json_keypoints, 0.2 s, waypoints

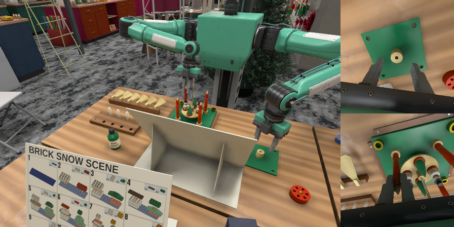R 456 -62 134, 26 2 -97, -9 100 -1, 14. L 603 357 79, 0 0 -100, 37 93 0, 54. Base. Camera 1243 337 606, -69 -44 -57, -52 85 -3
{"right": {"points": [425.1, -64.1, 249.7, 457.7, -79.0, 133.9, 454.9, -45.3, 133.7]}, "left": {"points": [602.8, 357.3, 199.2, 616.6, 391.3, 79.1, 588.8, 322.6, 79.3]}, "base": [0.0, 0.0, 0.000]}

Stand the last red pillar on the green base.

{"right": {"points": [425.5, -64.1, 241.1, 457.1, -72.3, 125.2, 455.4, -52.4, 125.0]}, "left": {"points": [602.9, 357.3, 199.3, 616.7, 391.3, 79.2, 588.9, 322.6, 79.4]}, "base": [0.0, 0.1, 0.000]}
